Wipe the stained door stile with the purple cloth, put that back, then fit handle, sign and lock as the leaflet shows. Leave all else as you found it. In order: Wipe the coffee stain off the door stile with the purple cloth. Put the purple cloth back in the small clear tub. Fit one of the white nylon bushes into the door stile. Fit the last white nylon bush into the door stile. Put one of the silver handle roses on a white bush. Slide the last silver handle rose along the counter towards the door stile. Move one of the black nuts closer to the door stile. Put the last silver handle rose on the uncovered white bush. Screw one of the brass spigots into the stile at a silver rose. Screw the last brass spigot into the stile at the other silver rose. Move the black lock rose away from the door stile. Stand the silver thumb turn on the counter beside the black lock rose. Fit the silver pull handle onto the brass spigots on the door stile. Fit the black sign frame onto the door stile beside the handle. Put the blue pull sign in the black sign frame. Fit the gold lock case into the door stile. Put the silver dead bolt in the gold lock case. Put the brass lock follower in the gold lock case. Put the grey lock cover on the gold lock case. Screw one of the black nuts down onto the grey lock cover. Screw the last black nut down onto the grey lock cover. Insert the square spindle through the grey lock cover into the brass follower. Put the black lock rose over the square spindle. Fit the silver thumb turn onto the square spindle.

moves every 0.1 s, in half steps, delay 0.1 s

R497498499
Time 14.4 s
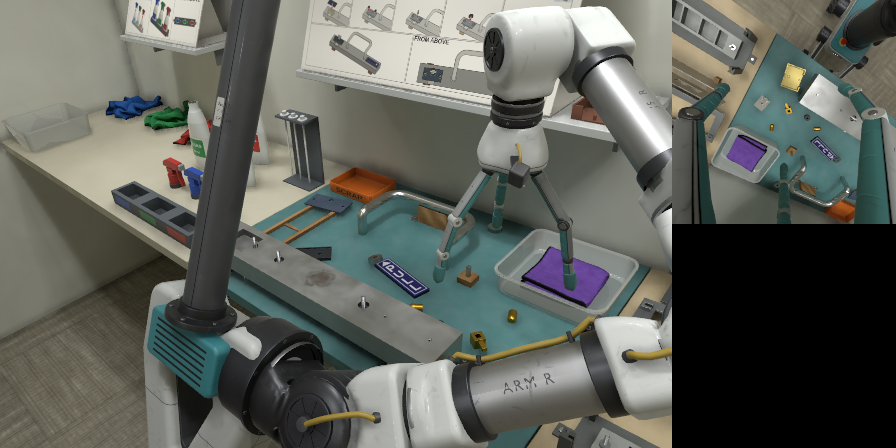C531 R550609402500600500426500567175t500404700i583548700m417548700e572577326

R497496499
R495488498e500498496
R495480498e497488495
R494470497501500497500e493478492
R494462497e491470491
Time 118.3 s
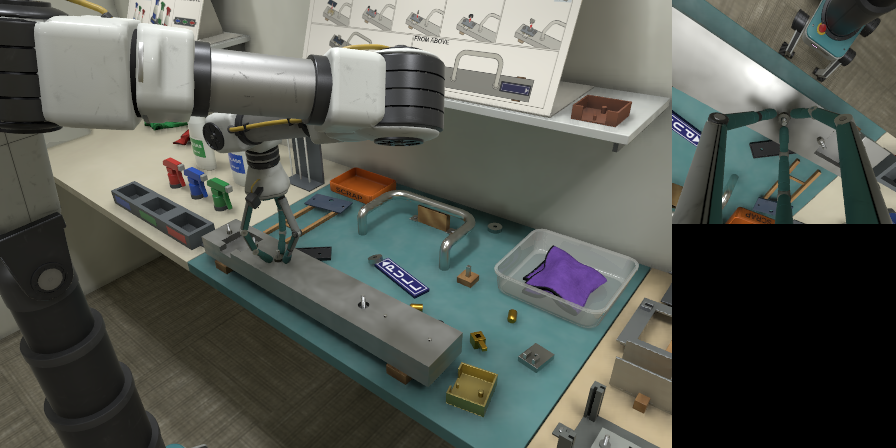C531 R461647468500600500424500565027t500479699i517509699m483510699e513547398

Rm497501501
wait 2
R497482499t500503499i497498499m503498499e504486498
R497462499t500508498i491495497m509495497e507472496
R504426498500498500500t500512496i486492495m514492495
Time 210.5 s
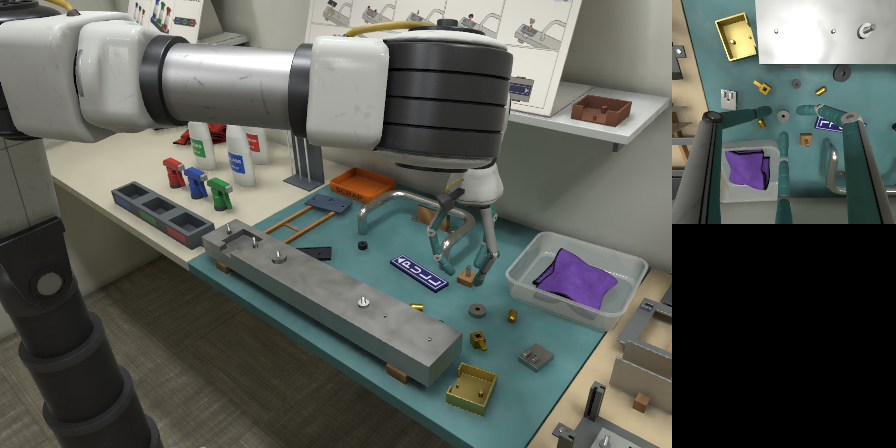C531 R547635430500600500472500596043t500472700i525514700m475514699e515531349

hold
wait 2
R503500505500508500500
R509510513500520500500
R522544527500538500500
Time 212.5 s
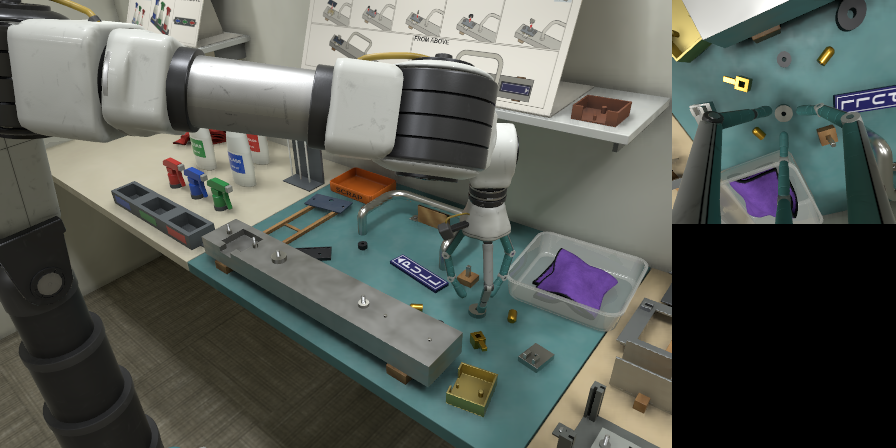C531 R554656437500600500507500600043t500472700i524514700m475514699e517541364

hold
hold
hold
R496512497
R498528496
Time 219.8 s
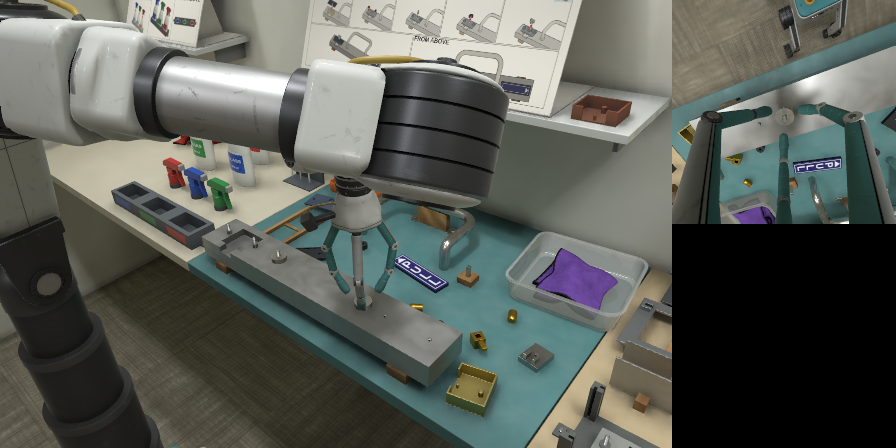C531 R502639429500600499507501600045t500473699i525515700m474515700e513535344

R586458553483512502500
R603498564481512503500
R601530564480512502500
R572568545487508500500e513524591
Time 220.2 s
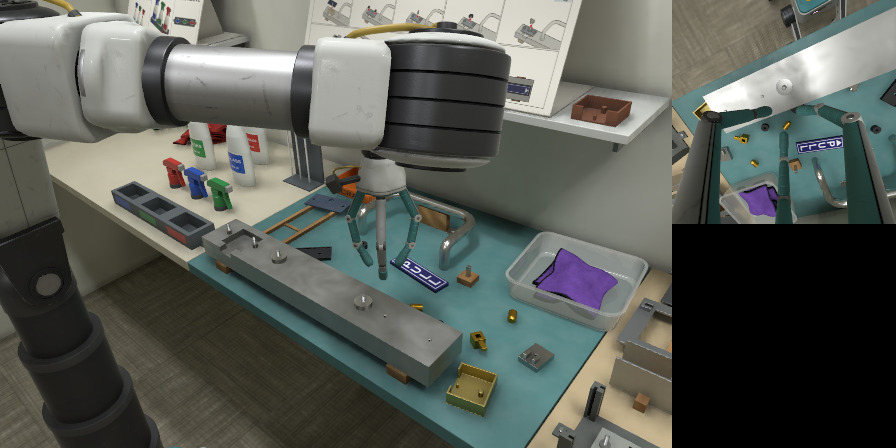C531 R515633437498600491513509599043t500473699i524514700m475514700e517533358

R541596525493506499500e505536568
R515602510
R503592501
R498564501
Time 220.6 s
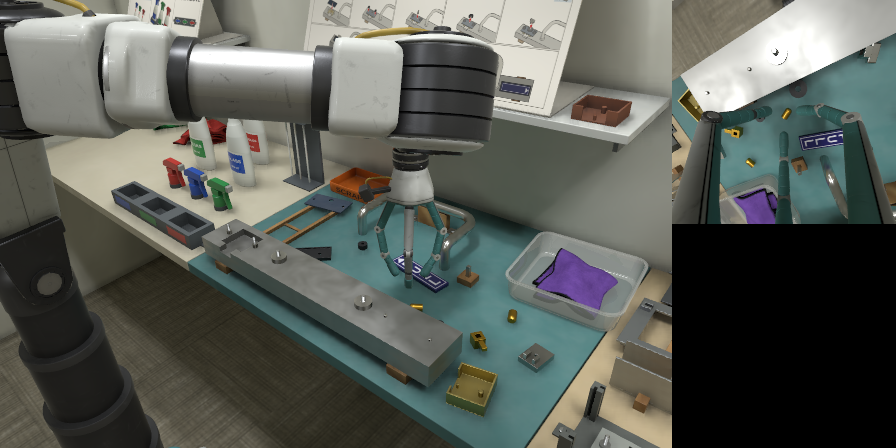C531 R523646441497599486516515598043t500473699i524514700m475514700e518537367

R497540499
R497520499
hold
hold
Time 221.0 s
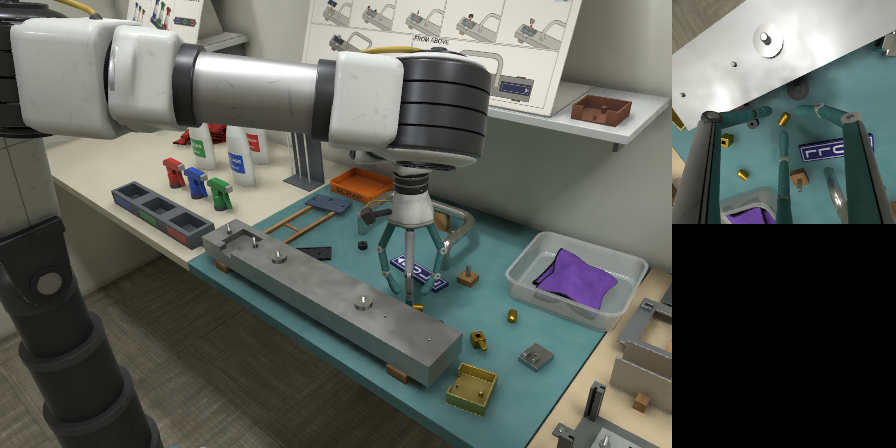C531 R523655441498599486516514598043t500473699i524514700m475514700e517541369

hold
hold
R503504494m501499500
R509512488t500504499i494497498m507496498
R511522487499502498500t500501501i498499500m503499500
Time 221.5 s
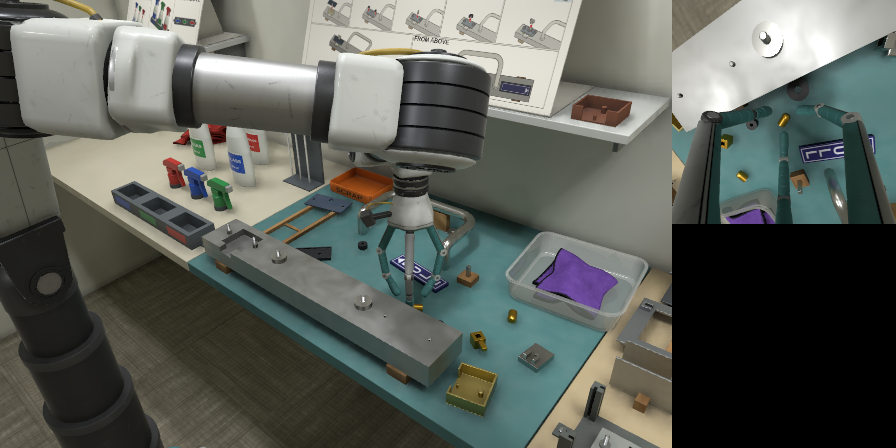C531 R523656440498599487516514598042t500473699i524514699m476514700e517542369

R508526489t500501500i498499500m503499499
R504528495t500506499i492495498m508495498
R501524497t500502500i498499500m502499500
R497516499500500500500t500506499i494496499m507496499
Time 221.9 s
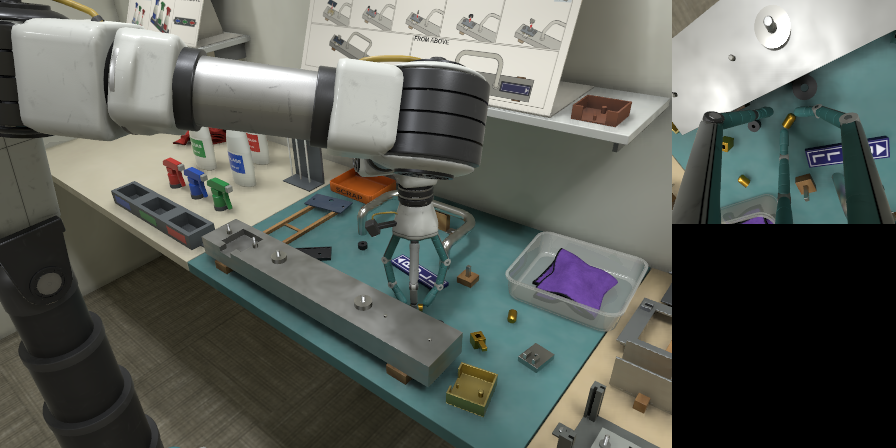C531 R525660439498599486517514597032t500476699i519511698m482511698e517543369

Rt500498501i504503502m495503502
Ri504503502m495503502
Rm494504501
Ri501501500m498501500
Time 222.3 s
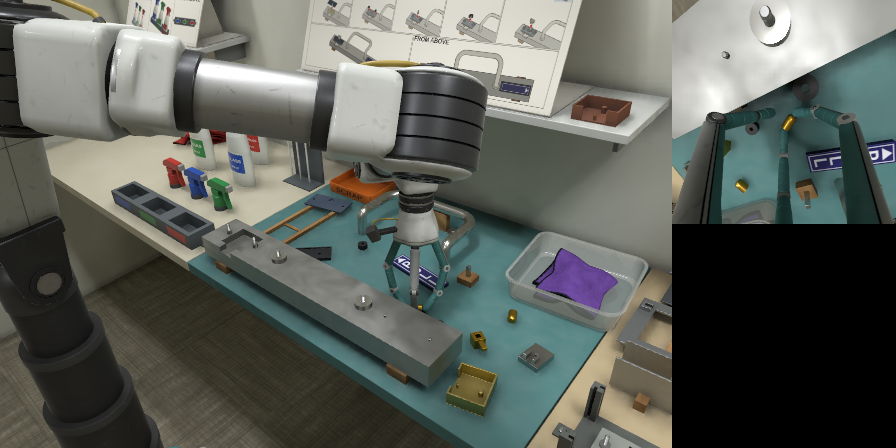C531 R525662439498599486517514597033t500477699i520511700m480511700e517544369

hold
Rm501500500
hold
Rt500504500i495497500m505498500
Rm505497500
Ri495497500m505497500
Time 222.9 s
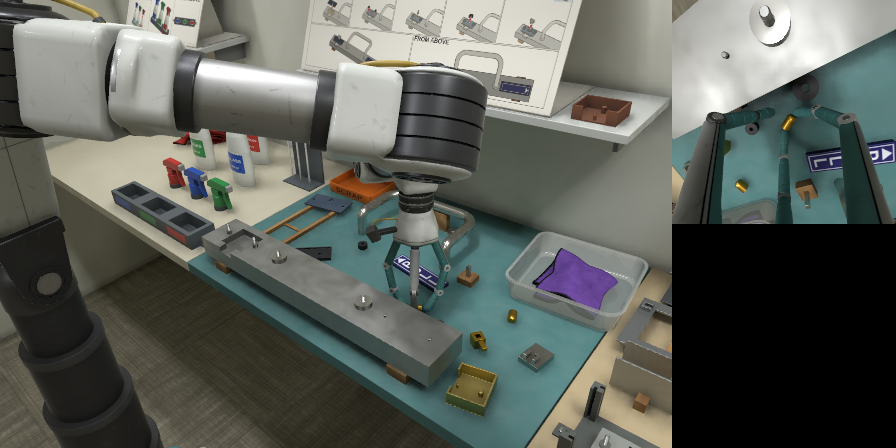C531 R525662439498599486517514597028t500480699i518510700m482511700e517544369

Ri496498500m505497500
Ri494497500m505497500
Ri494498499m506497499
Ri492498499m507498499
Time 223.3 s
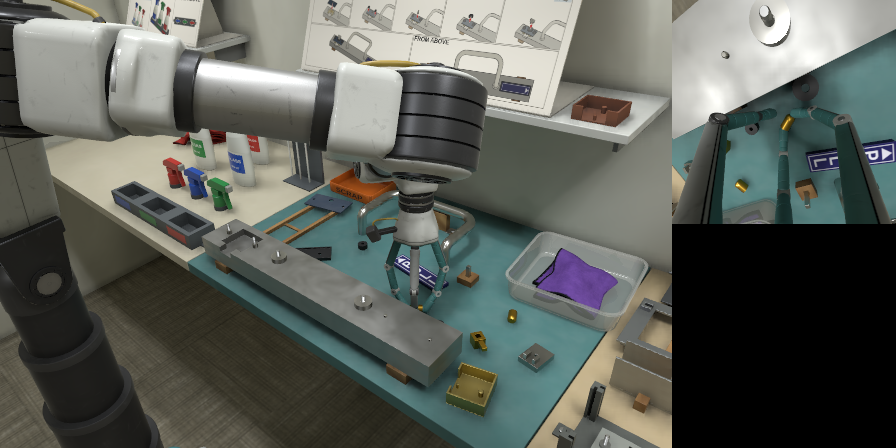C531 R525662439498599486517514597024t500481699i516508700m484508701e517544369

Ri491498497m509498498
Ri490499497m511499497
Ri490500497m511500497
Ri490500497m512501497
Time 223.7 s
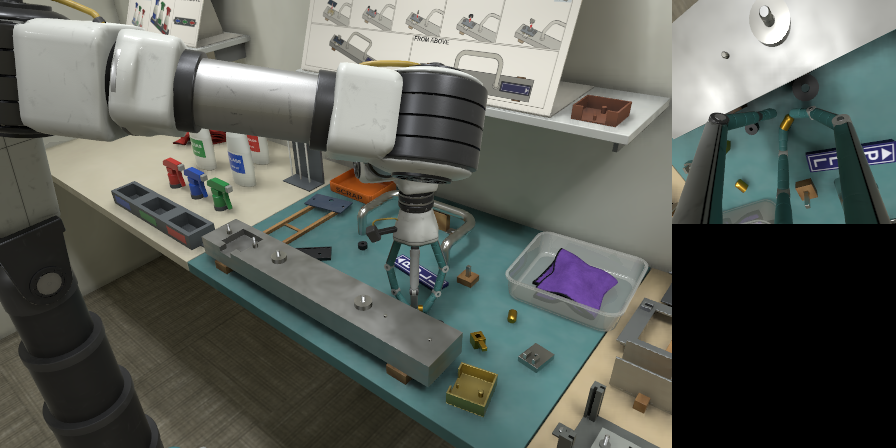C531 R525662439498599486517514597023t500481699i515508700m484508701e517544369

hold
hold
R498484501
R498474501
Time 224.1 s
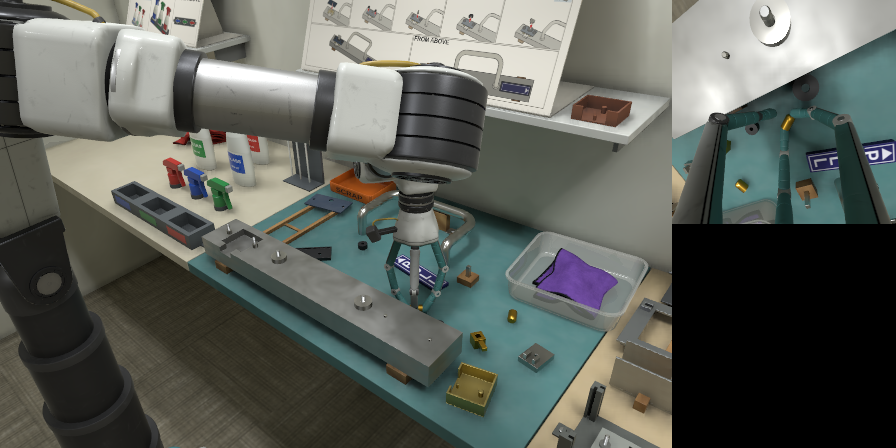C531 R525662439498599486517514597024t500481699i516508700m485509701e517544369

R498472501
hold
hold
hold
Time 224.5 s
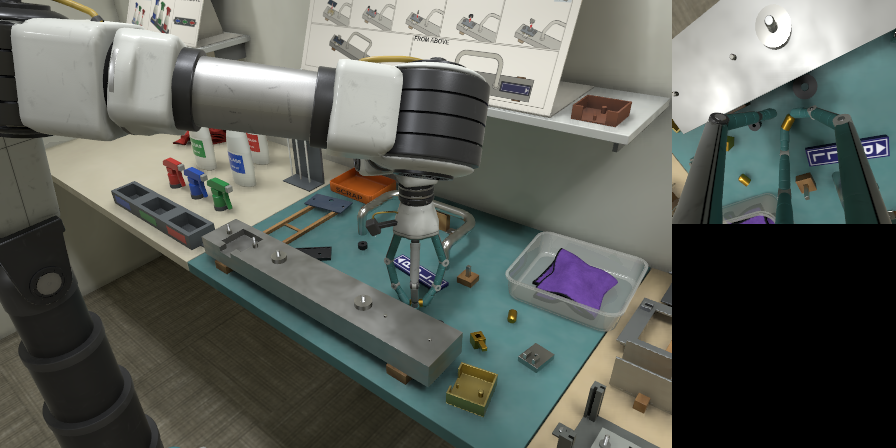C531 R525659439498599486517514597024t500481699i516508700m485510701e517543368

hold
R500494500500510500500
R500490500500522500500e501494497
R504484503502540499500e502492495
R506480503502556499500e502492495
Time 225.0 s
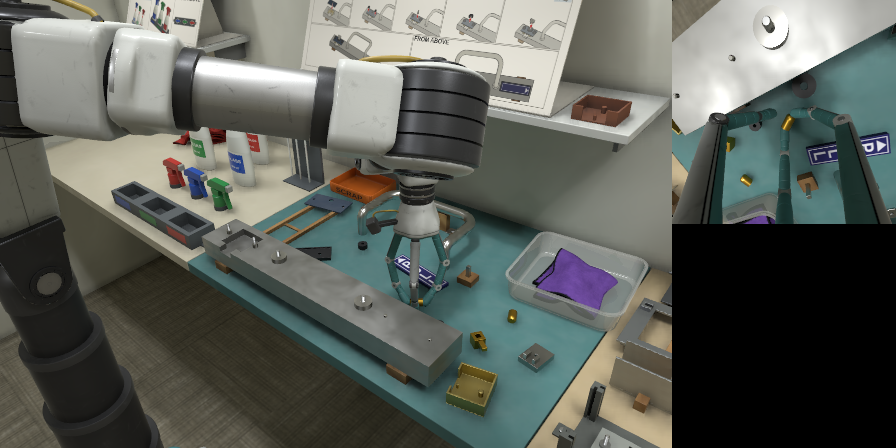C531 R526658439497599486522514597024t500481699i516508700m485510701e517543368

R509476504500566500500
R509476504500568500500
R506492503500560500500
R505510502500546500500
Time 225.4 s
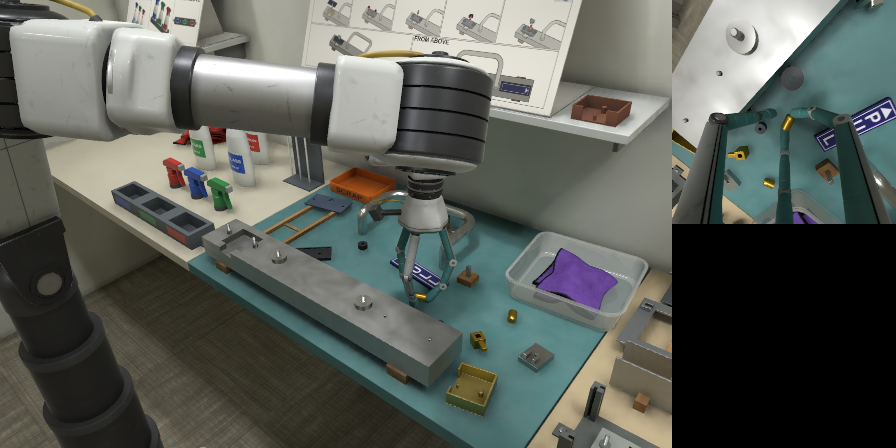C531 R527655440493599489556514582024t500481699i516508700m485510701e517541367

R503520501500528500500
R501520502
hold
R496506500
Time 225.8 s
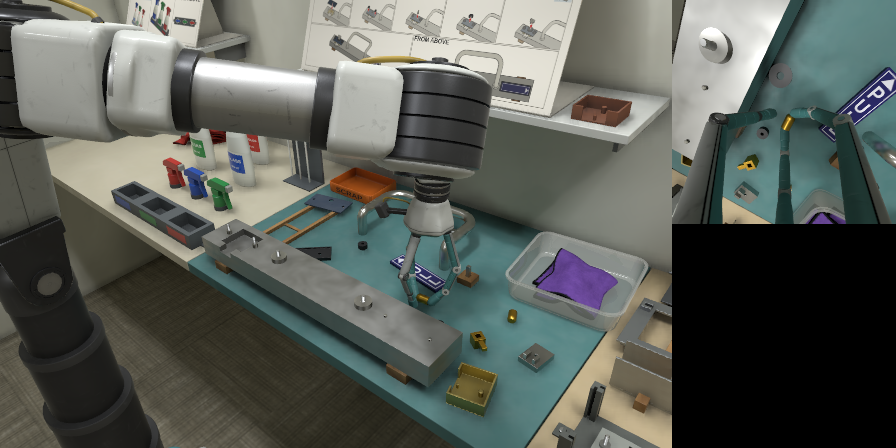C531 R528658440491599490569514571024t500481699i516508700m485510701e517543367

hold
hold
hold
R497502499
R497510499
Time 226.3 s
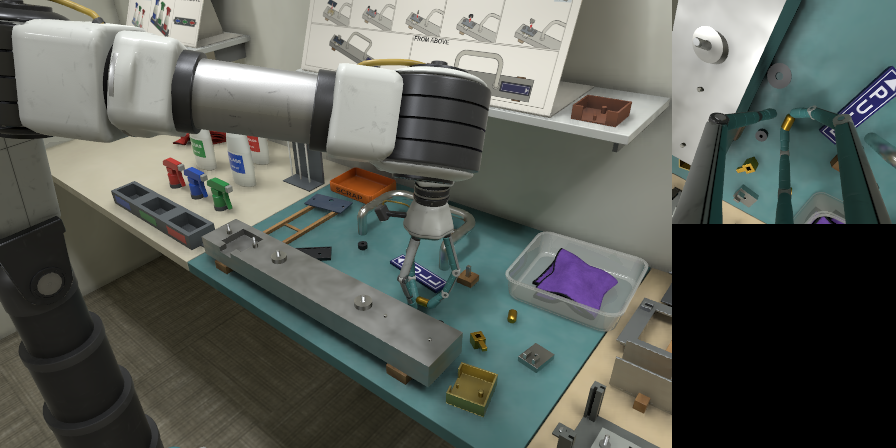C531 R528659440491599490569514571024t500481699i516508700m485510701e517544368

R497514499
R497516499
R497510499
hold
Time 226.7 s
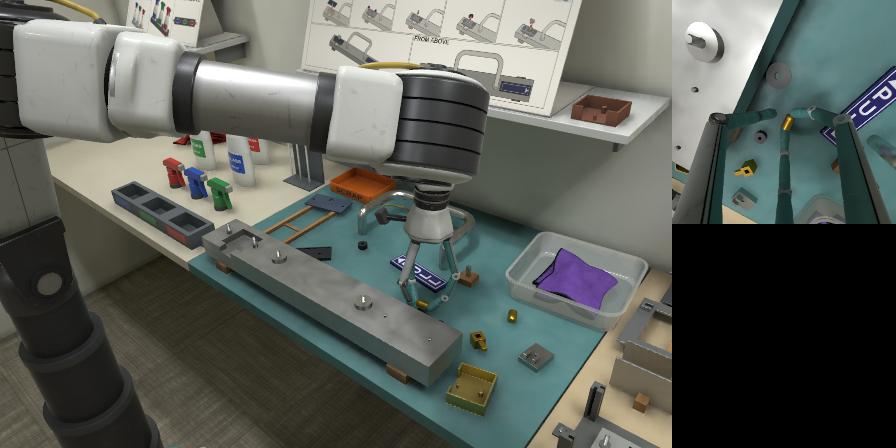C531 R528661440491599490569514571024t500481699i516508700m485510701e516545368

hold
hold
Rt500495500i505503500m495503500
hold
hold
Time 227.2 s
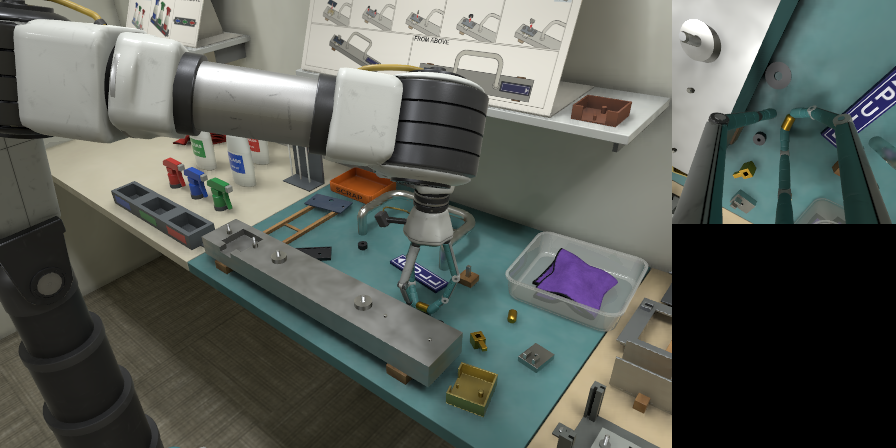C531 R528662440491599490569514571029t500478699i518510700m483512701e516545368

Ri503501500m497501500
Ri501501499
Rm499499499
Ri499500500
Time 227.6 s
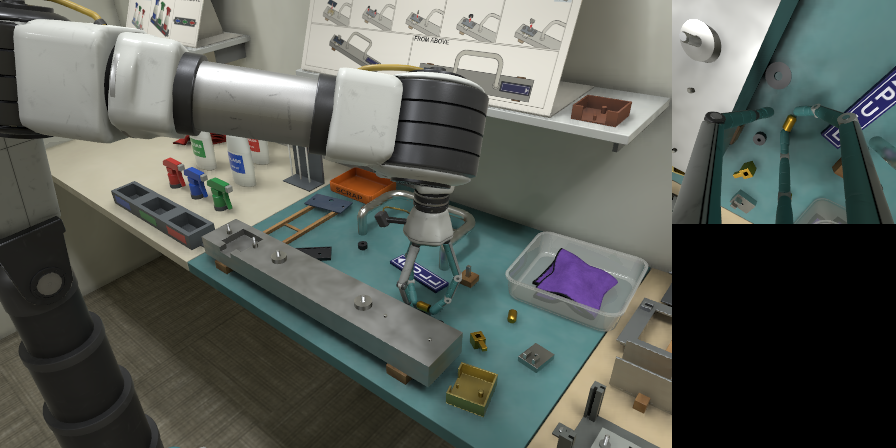C531 R528662440491599490569514571036t500476699i521512700m480513701e516545368

hold
hold
R496482502496506493500t500499500i501501500m499501500
R495468503492512486500
R489458506485526469500e504486520
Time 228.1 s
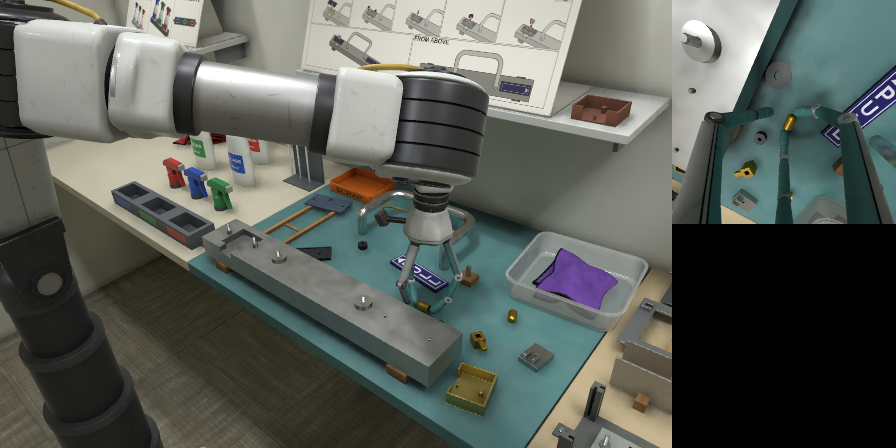C531 R528660440493599489571513569037t500475699i522512700m479513700e517544369

R485458506477536453500e504486537
R482460510476544440500
R482462510477548433500
R485462510481550428500
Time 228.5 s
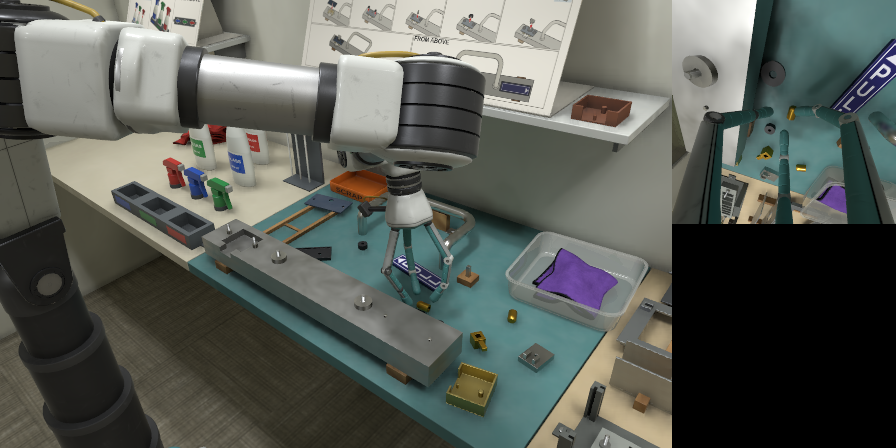C531 R527654440514596477584501554037t500475700i522513700m479513700e517543373

R484464509485548426500
R484468509489546426500
R484476509492540427500e478534589
R488498507496530443500
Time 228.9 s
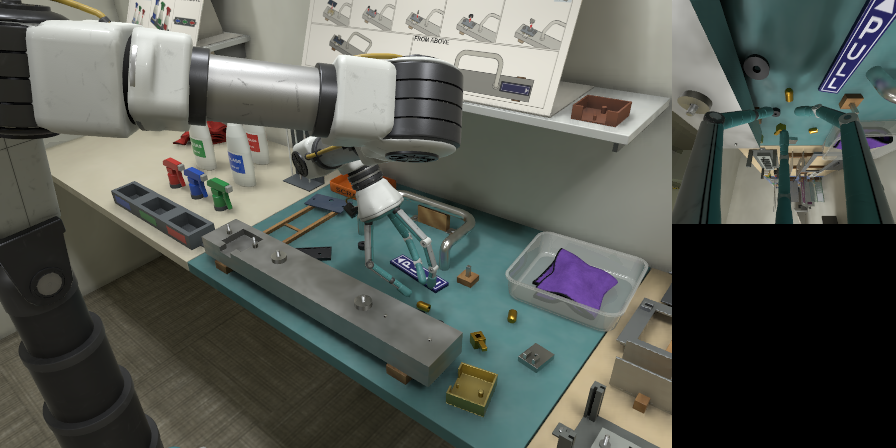C531 R527648441545580460589464529038t500475700i522513700m479513700e515548390

R490520503497518461500
R496524500498510480500
R496516497500504491500
hold
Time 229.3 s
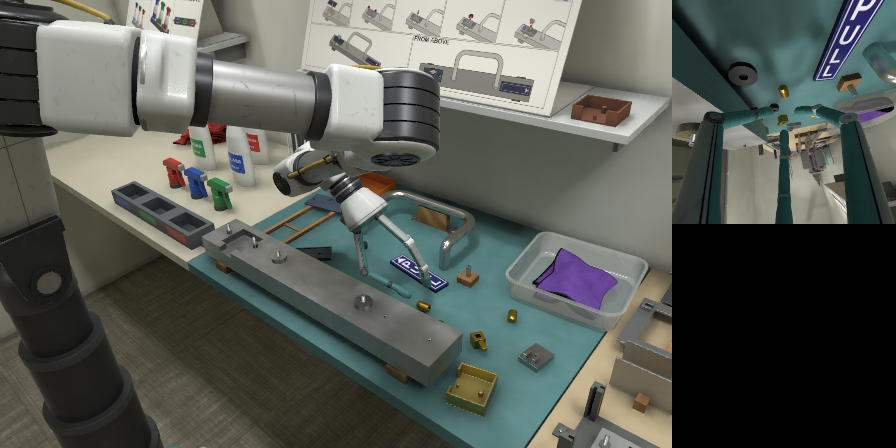C531 R527650441555571455584449522038t500475700i522513700m479513700e512553398

R497500499
hold
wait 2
Rt500512500i499500500m510494500
hold
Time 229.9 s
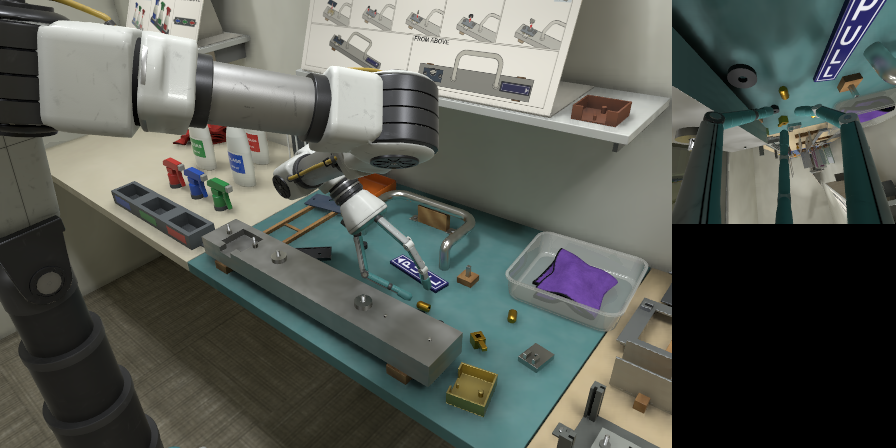C531 R527650441555571455583449522038t500475700i522513700m479513700e512553398

hold
hold
hold
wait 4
R500512500
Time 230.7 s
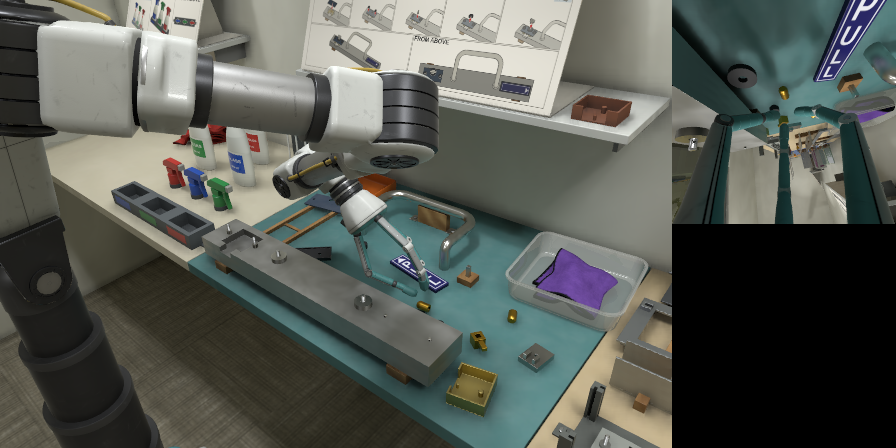C531 R527650441555571455583449522021t500487699i521513700m488507700e512553398

R500528500
R500540500
R498544501500498500500
R498542501
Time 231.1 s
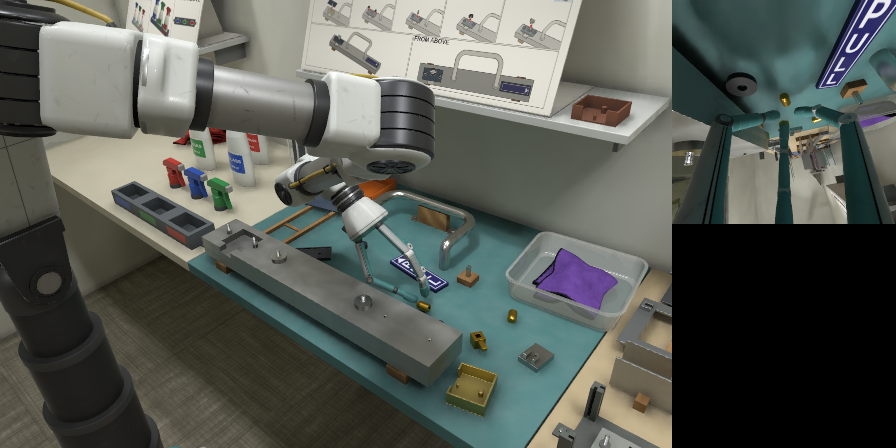C531 R527655441555571455583449522021t500487699i521513700m488507700e511555398

R497538499e491516509
R497526499
hold
hold
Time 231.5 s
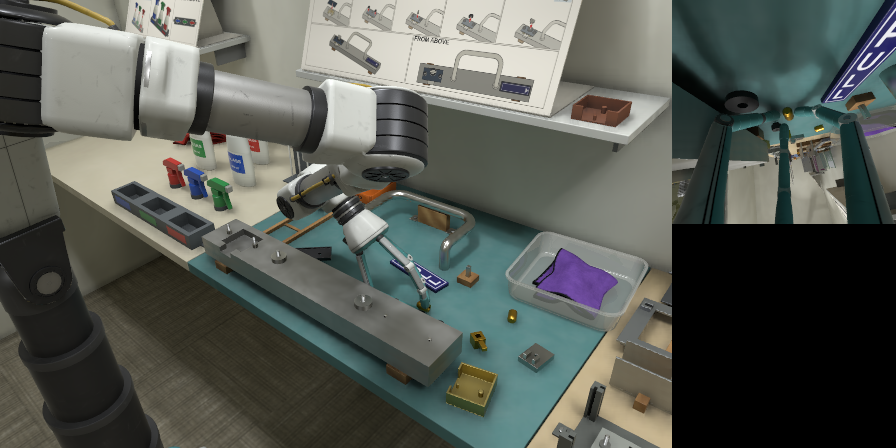C531 R527661441555571455583449522021t500487699i521513700m488507700e509559400

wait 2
Rt500499501
Rt500498501
R498500501
Rt500497501
hold
Rt500496501
Rt500495501
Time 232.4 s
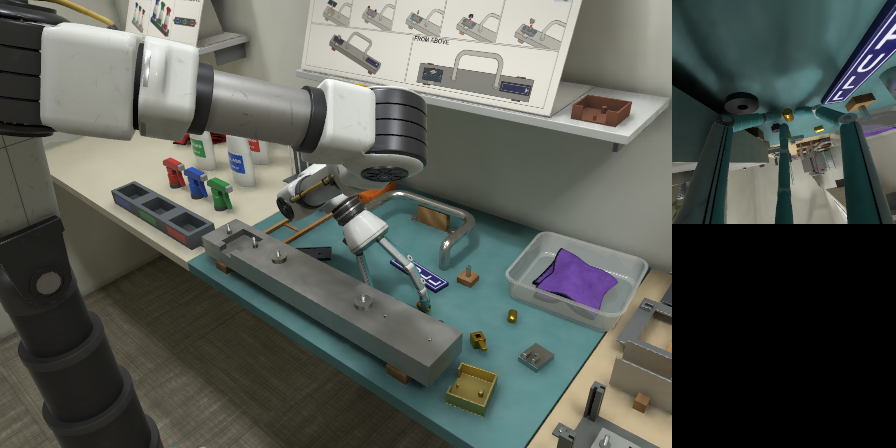C531 R527661441555571455583449522021t500487700i521513700m488507700e509559400

hold
Rt500499500i495497500m504497500
Rt500503501
Ri495497500
Rt500503501i496497500
Rt500504501i494496499
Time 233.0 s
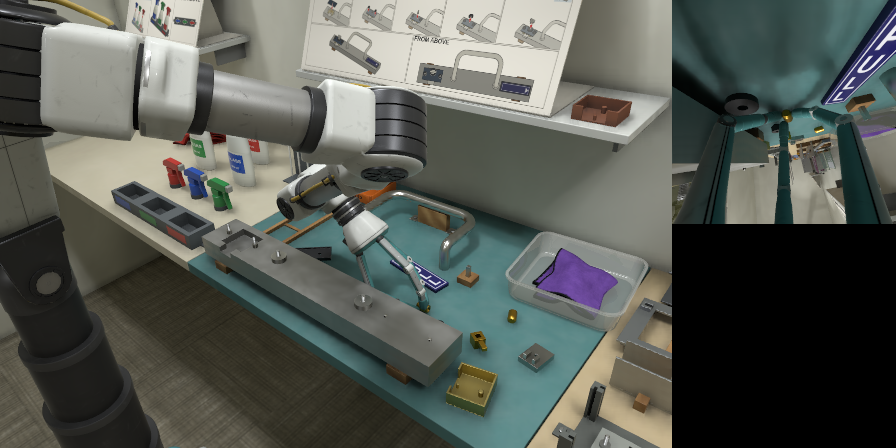C531 R527662441555571456583449522013t500490700i517511700m492504700e509559400

Rt500504500i494494499
Rt500506499i493493498
Rt500507497i494491497
Rt500506497i494490497
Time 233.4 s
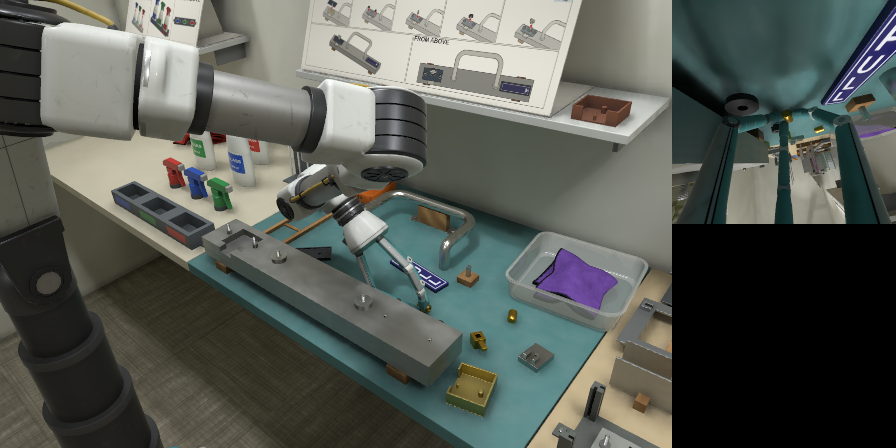C531 R527662441555571456583449522011t500492701i516511701m492504700e509559400

hold
Ri494490497
Rt500505498
hold
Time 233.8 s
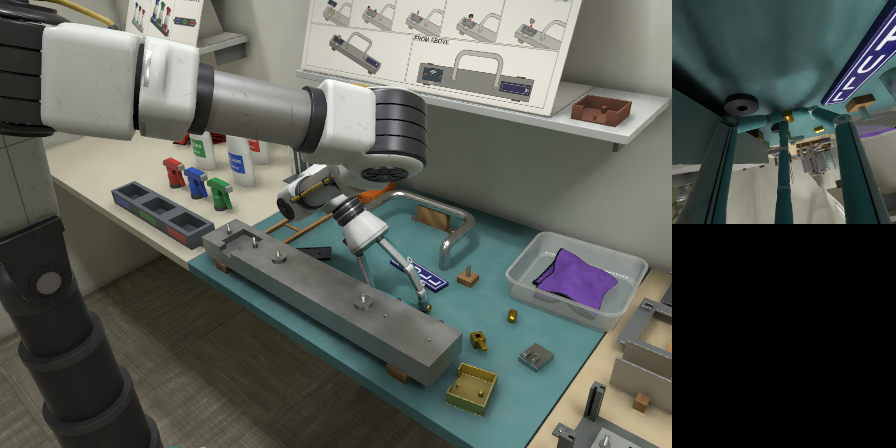C531 R527662441555571456583449522011t500493700i518510701m492504700e509559400

hold
R497484499
R497472499
R497472499
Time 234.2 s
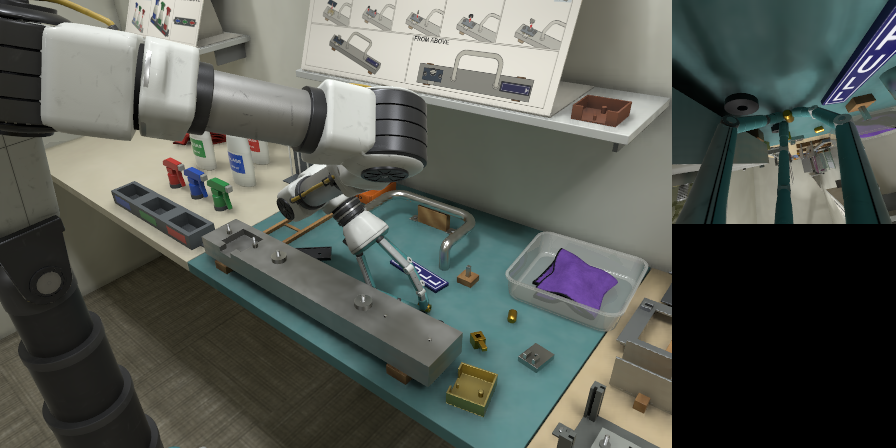C531 R527661441555571456583449522011t500493699i519509701m492504700e509559400

hold
R497492499
hold
hold
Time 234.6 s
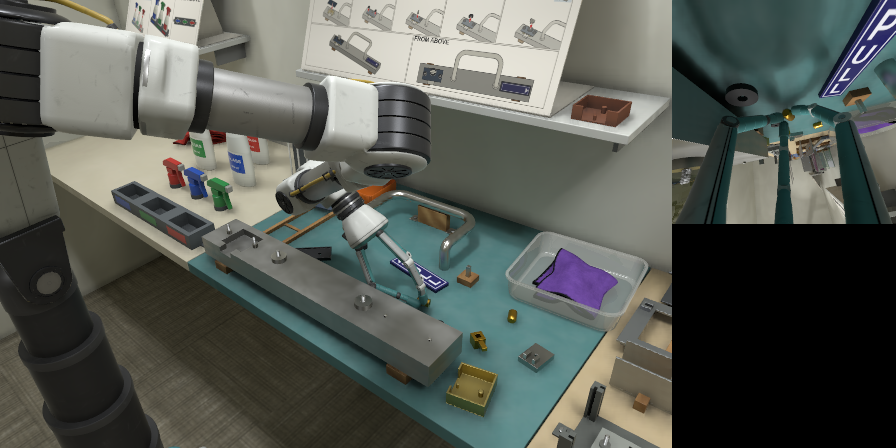C531 R527658441555571456583449522011t500494699i520507701m492504700e510557399

R493494504506500506500
R488490507515502515500
R482486510527502529500
R475484513538502541500e530462409
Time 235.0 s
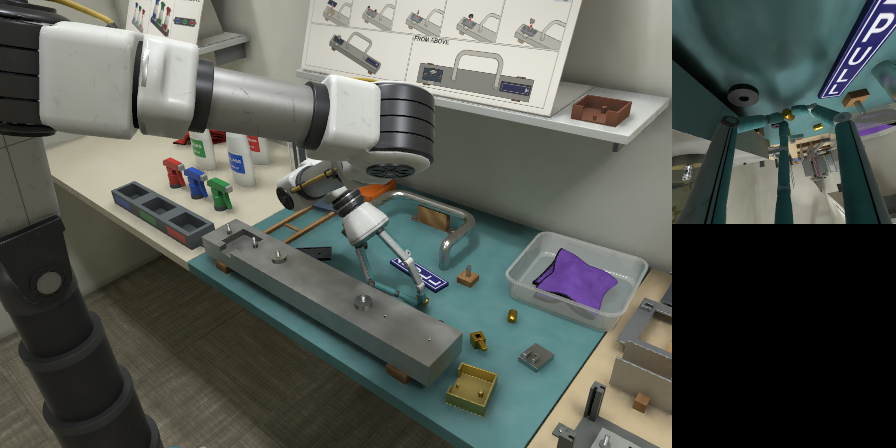C531 R526658442550577460587454519011t500494699i520507701m492504700e512555395

R472482515545502549500e528458393
R471480518548504551500e523460383
R469480519549504553500e514468383
R469482519548504554500e507472387
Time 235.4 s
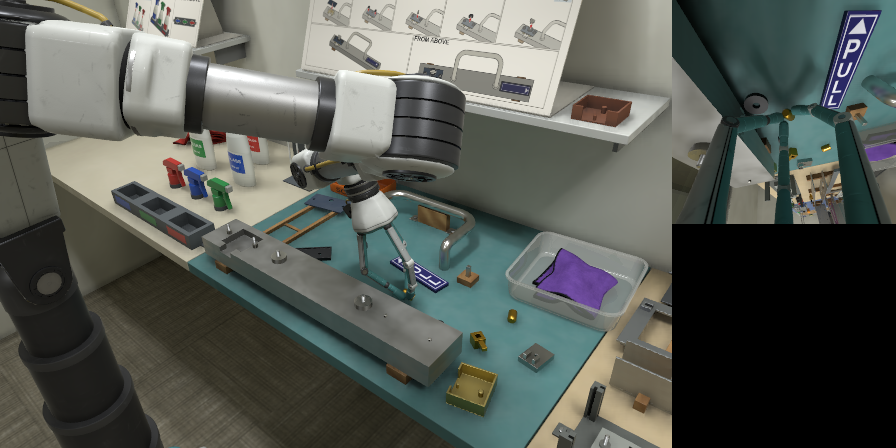C531 R521657445528594479596473509011t500494699i520507701m492504700e515550382

R469484519548504554500e501476393
R471486518548504554500
R472486520548504554500
R472488520548504554500
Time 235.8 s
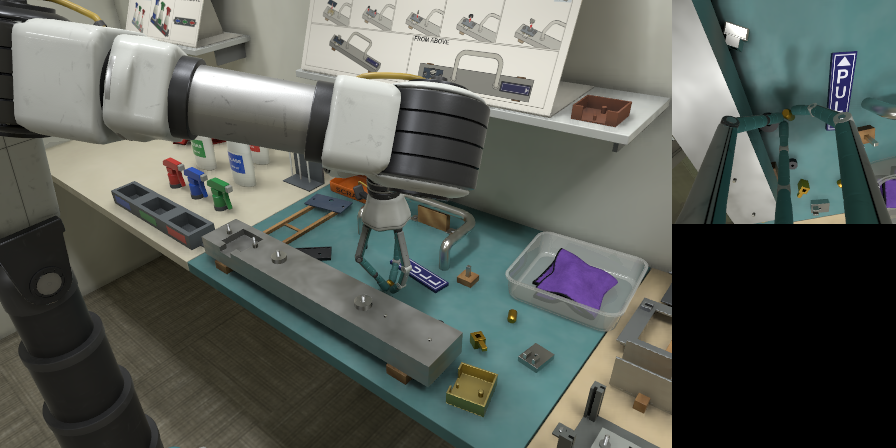C531 R513655451494600508600505504011t500494699i520507701m492504700e515546361

R472490520548504554500
R473494517548504554500
R476506515541504546500
R481520515532502537500
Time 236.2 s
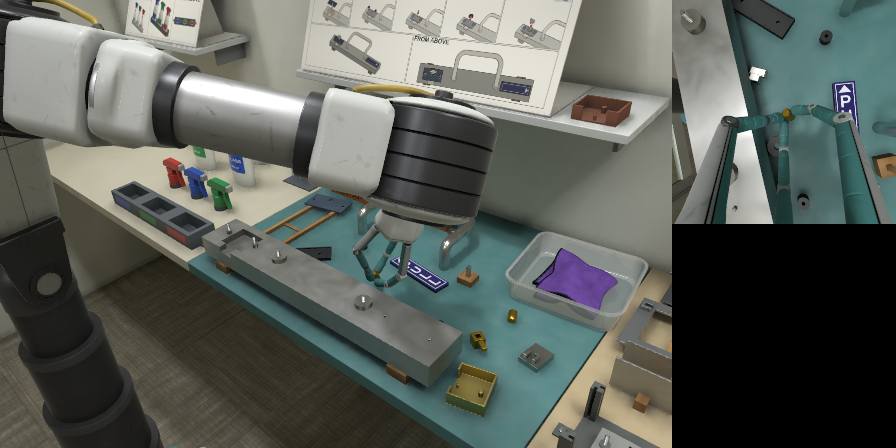C531 R507654455469590530595531506011t500494699i520507701m492504700e514546354

R487526509520502523500
R492524507511500512500
R494514501
hold
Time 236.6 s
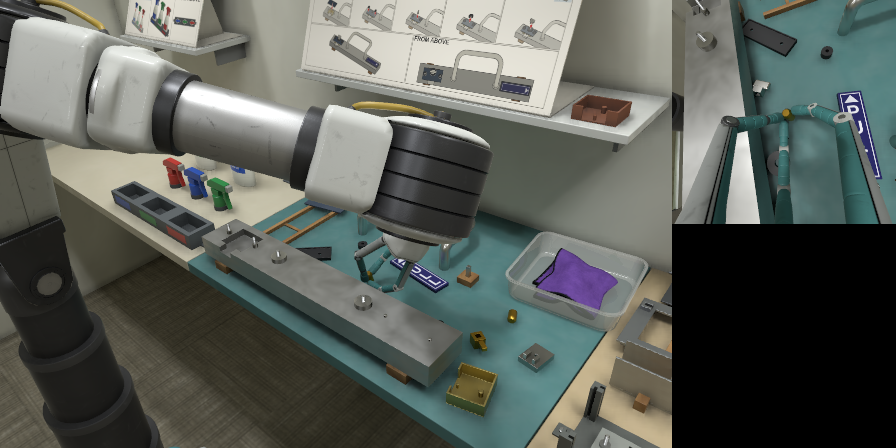C531 R505657457458581541590542509011t500494699i520507701m492504700e513550353

R496502500
hold
hold
hold
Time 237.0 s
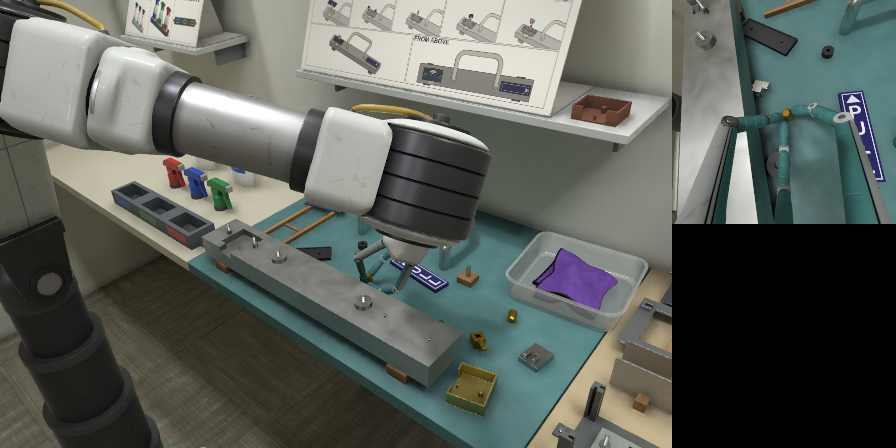C531 R505658457458581541590542510011t500494699i520507701m492504700e513550353

R497504499
R497508499
R497514499
R497512499
R497508499e502500508
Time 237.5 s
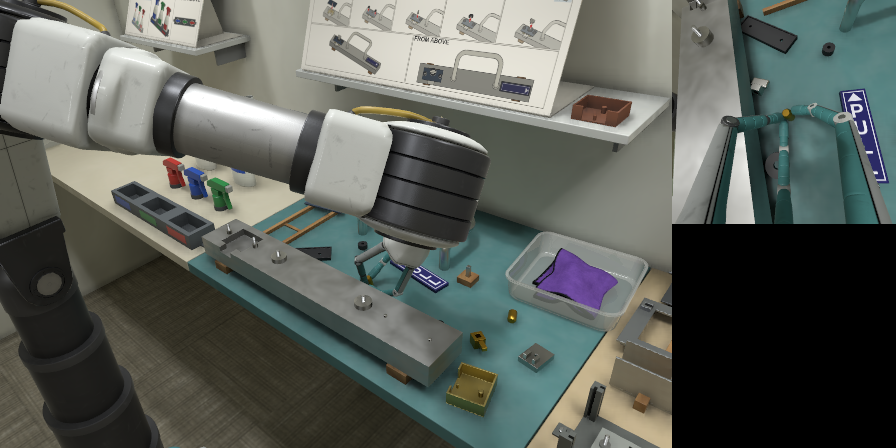C531 R505661457458581541590542510011t500494699i520507701m492504700e513552354

hold
hold
hold
hold
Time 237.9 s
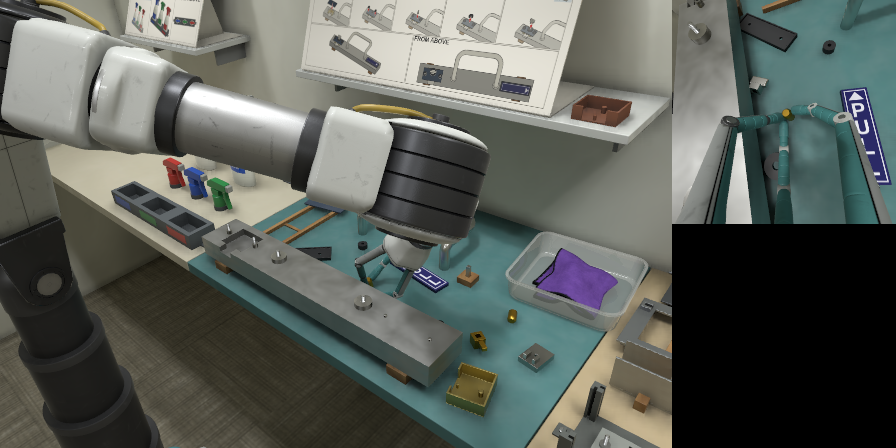C531 R505661457458581541590542510011t500494699i520507701m492504700e513551354

Rt500496500i503502500m496502500
Rt500497499i505503500
Rt500497499i505503500m497502500
R496498500t500497500i502501500
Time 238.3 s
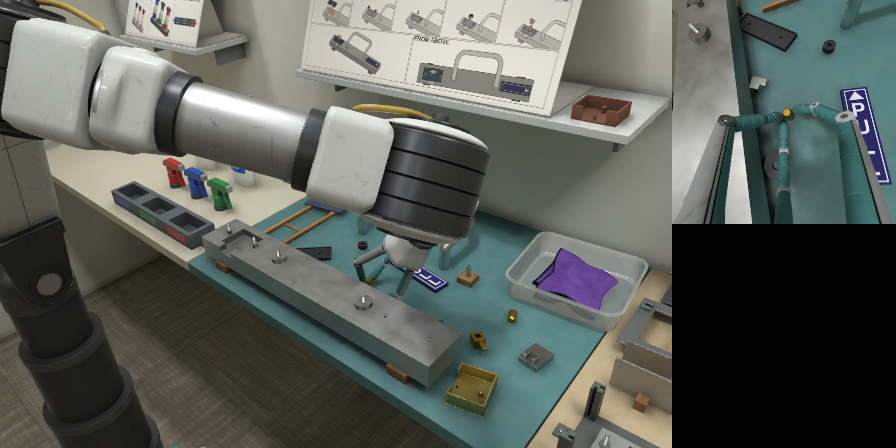C531 R505661457458581541590542510018t500491699i524509701m489506700e513551354

Rt500498501i498501499
Ri496501499
Ri497502499
hold
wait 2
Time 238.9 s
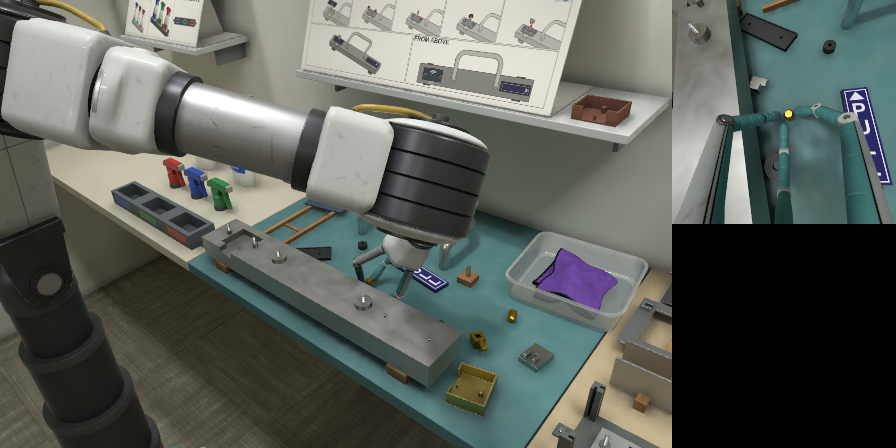C531 R505661457458581541590542510020t500489699i522512700m489506700e513551354

R497490499
R497482499
R498474501
R497474499
R496480502
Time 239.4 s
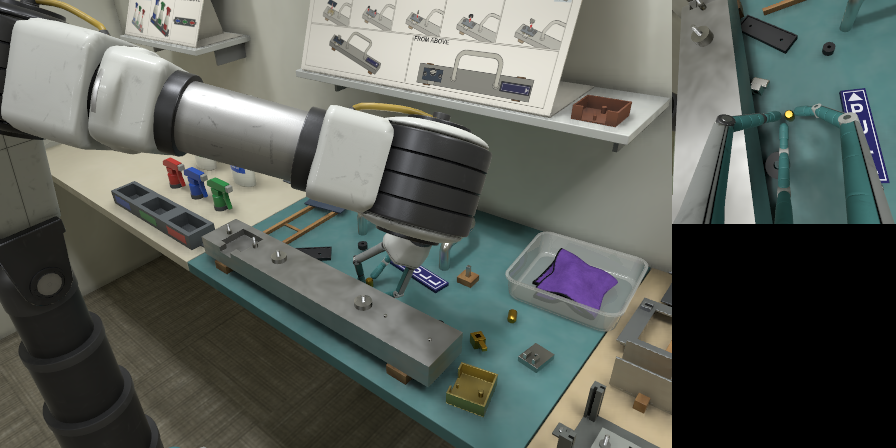C531 R505659457458581541590542510020t500489699i522512700m489506700e513550353

hold
hold
hold
R497478499501496497500t500494500i494497500m496503500
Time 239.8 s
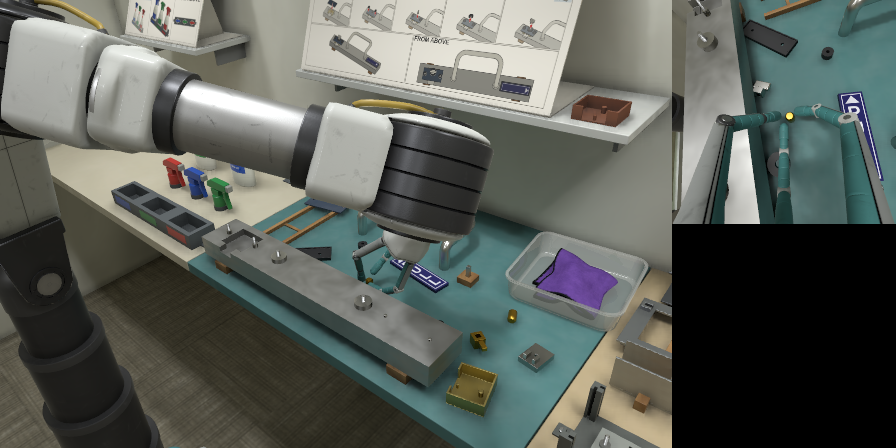C531 R505657457458581541590542510020t500489699i522512700m489506700e513549353

R497462499505490493500t500492500i496498500m494504500
R496460502510472481500t500493500m495503500
R496472502516454471500
R496484505519440464500
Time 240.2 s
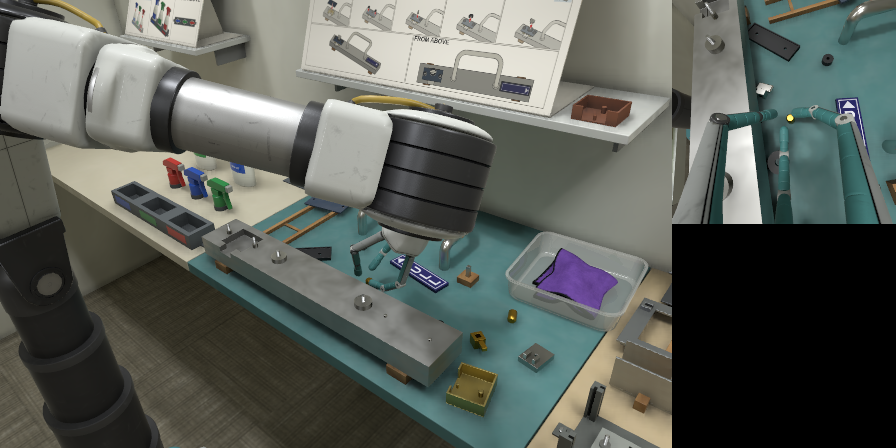C531 R505653457459582540591536519026t500480699i518510700m483510700e513547351

R496490505520436462500
R494492506520432462500
R496492505520432462500e504494511
R496492505518430463500
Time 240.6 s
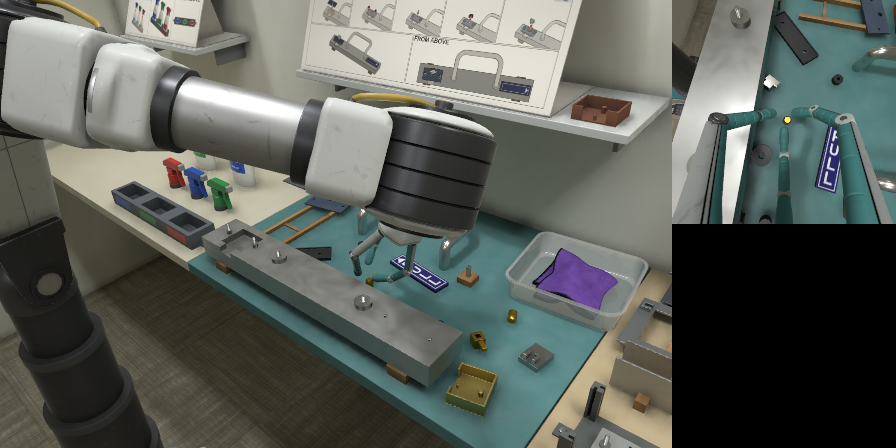C531 R505652458463586536585516550027t500480699i518510700m483510700e513547352

R496492505518430463500
R495494503517428464500
R495494503515428465500
R496494505514428467500
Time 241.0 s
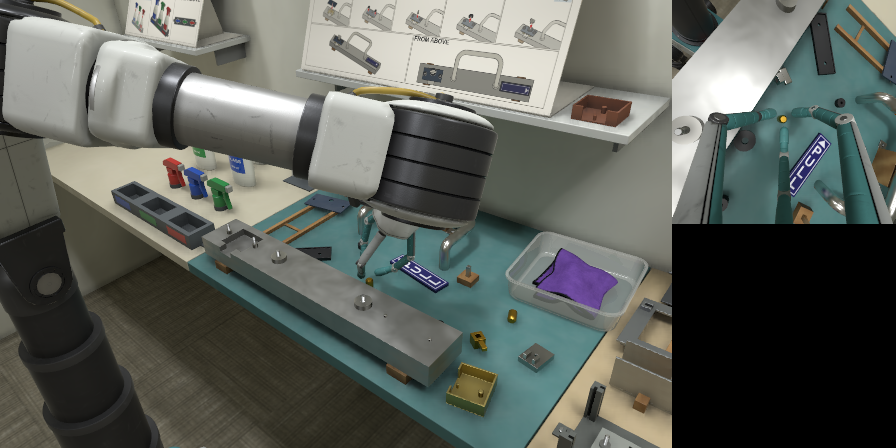C531 R505651458469590530555491583027t500480699i518510700m483510700e514546354

R496494505512428468500
R496494505512426468500
R496492505511424469500e505494518
R496492505511424469500e505492518
